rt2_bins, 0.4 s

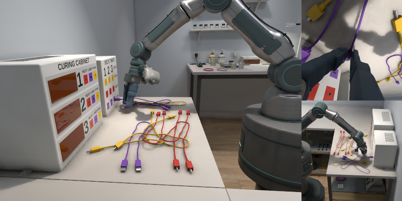R 647 222 41, 8 38 -92, -88 46 11, 12. Base. Camera 164 904 314, 45 -84 -30, -88 -47 -3

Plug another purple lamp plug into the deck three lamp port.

0 128 130 143 128 128 126 254 128 128 128
